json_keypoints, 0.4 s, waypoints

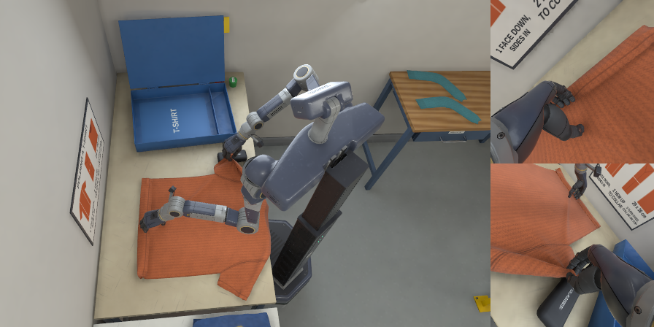R 402 4 869, 0 0 -100, 23 97 0, 0, tips 17 46 121, 22 62 125, 4 60 125, -12 57 122, -27 59 109. L 383 490 820, -2 -2 -100, -67 -74 3, 51, tips 15 -14 125, 21 -80 126, 4 -80 125, -12 -81 122, -28 -83 109. Base. Camera -293 788 2462, 33 -43 -84, -68 -72 10
{"right": {"points": [402.1, 4.3, 989.1, 399.3, -5.9, 869.1, 404.0, 13.9, 869.0], "thumb": [17.2, 45.7, 120.7], "index": [22.1, 61.8, 124.9], "middle": [4.1, 60.3, 124.6], "ring": [-12.4, 56.6, 121.6], "little": [-27.5, 59.0, 109.4]}, "left": {"points": [385.2, 493.1, 939.6, 358.8, 463.7, 820.9, 406.6, 516.5, 818.5], "thumb": [15.0, -13.6, 124.6], "index": [20.7, -79.7, 125.6], "middle": [4.3, -80.2, 125.1], "ring": [-12.2, -81.1, 121.7], "little": [-27.5, -82.7, 109.2]}, "base": [0.0, 0.0, 0.000]}

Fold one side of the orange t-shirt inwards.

{"right": {"points": [402.3, 4.8, 989.0, 399.5, -5.4, 869.1, 404.1, 14.1, 869.0], "thumb": [18.4, 63.9, 111.3], "index": [20.7, 45.9, 118.9], "middle": [4.6, 54.4, 122.2], "ring": [-12.5, 57.3, 121.6], "little": [-27.4, 58.9, 109.4]}, "left": {"points": [387.2, 496.4, 938.9, 360.3, 466.4, 820.3, 408.7, 519.8, 817.7], "thumb": [15.1, -13.3, 124.7], "index": [21.7, -80.6, 125.6], "middle": [3.3, -80.1, 126.0], "ring": [-12.2, -81.0, 121.7], "little": [-27.5, -82.5, 109.2]}, "base": [0.0, 0.0, -0.001]}
